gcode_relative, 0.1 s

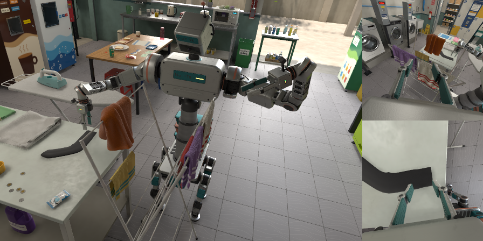R 350 -638 910, 0 0 -100, -99 -12 0, 60. L 527 368 1448, 42 -81 -41, -90 -43 -7, 60. Camera 1616 352 1922, -82 -21 -53, -29 96 7

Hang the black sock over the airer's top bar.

T1 G91 G1 X-0.5 Y0.8 Z-13.9
